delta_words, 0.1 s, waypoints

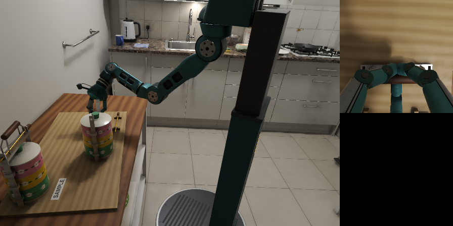R -374 575 1036, -34 94 -4, 36 17 92, 9, tips 0 -6 153, 6 3 154, -22 13 152. Base. Camera 652, 2 48 88, 100 -5 0

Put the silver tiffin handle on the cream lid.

R up 7 close 3t500516491i480489486m516491492 B500500500
